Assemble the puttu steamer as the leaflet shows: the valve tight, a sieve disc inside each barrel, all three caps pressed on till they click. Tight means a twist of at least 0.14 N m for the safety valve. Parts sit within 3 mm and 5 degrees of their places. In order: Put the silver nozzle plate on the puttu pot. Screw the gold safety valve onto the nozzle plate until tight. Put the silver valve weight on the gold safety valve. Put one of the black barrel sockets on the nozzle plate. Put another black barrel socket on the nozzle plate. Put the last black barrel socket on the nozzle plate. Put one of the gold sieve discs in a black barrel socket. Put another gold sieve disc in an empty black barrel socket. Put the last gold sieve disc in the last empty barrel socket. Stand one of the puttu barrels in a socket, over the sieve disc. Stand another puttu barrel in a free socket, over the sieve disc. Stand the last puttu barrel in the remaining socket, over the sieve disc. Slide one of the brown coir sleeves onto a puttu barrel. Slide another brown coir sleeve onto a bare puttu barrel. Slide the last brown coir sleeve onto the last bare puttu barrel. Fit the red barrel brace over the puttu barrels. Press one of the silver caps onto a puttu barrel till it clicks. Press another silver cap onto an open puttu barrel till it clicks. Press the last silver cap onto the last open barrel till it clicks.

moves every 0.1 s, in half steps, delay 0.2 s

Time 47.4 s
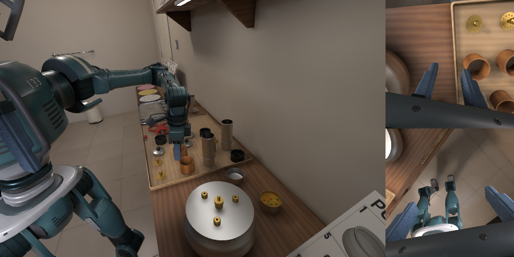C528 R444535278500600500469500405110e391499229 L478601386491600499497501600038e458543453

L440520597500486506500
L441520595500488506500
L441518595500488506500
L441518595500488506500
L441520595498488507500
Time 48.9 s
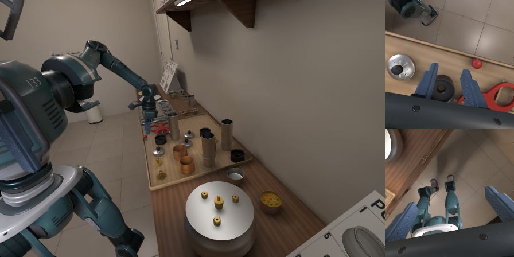C528 R444534278500600500469500405110e391499229 L428617462477597490463500593038e385517476

L481536529e509512505
L496524510
hold
L500500500
hold
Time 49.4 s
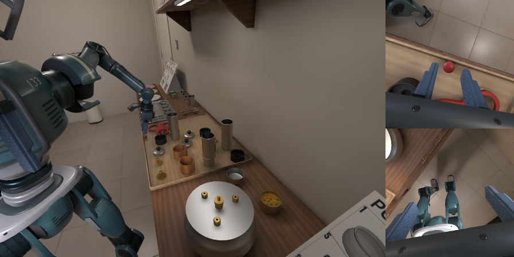C528 R444534278500600500469500405110e391499229 L421624473475596488458500591038e382518476

L500504500
L497520499
L495538498500498500500
L497544497
L500538500
L500522500
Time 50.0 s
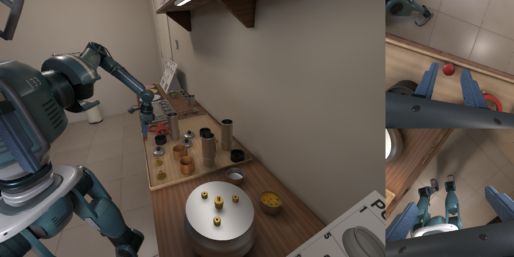C528 R444535278500600500469500405110e391499229 L420628472475596488458500591038e385519476

hold
hold
hold
L500500500500500500462
hold
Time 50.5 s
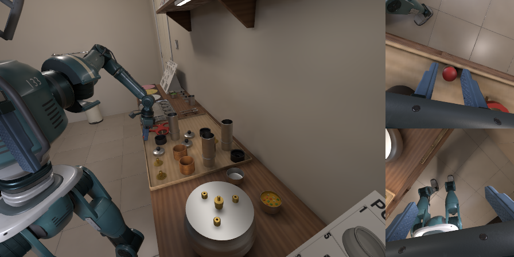C528 R444535278500600500469500405110e391499229 L420633472475596488458500591038e388521478

hold
hold
hold
hold
L500496500
L500478500
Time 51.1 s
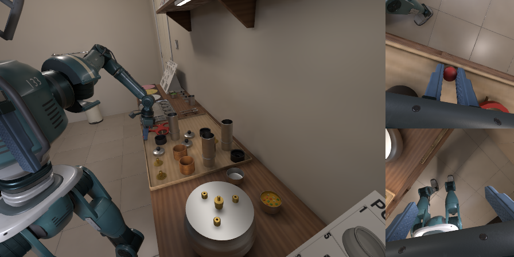C528 R444535278500600500469500405110e391499229 L420633472475596488458500591021e388521478

L502456495
L508432482e463474487
L515418462e464472484
L527436433e491484493
L537464408e521500505
